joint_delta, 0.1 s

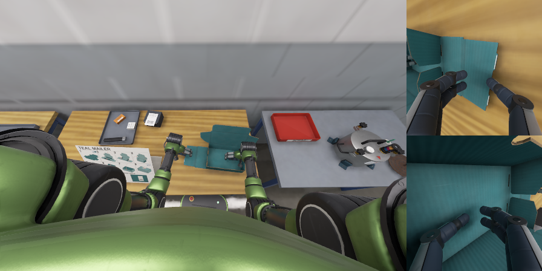R joints -2 -3 79 -4 -77 -87, 427 -133 26, 1 59 -81, 0 81 59, 18, tips 0 -17 144, 12 18 147, -12 18 147. L joints -2 -6 88 -10 -82 -86, 411 161 48, 0 -50 -87, 0 87 -50, 35, tips 0 31 148, 12 -21 147, -12 -20 147. Torso joints 797. Base. Camera 93 11 983, 46 6 -89, 12 -99 0

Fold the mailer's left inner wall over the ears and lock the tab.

R502502484497509499535t500465504i500499500m500500500 L475495553506448515485t500491498i500500500m500501500 B500500500
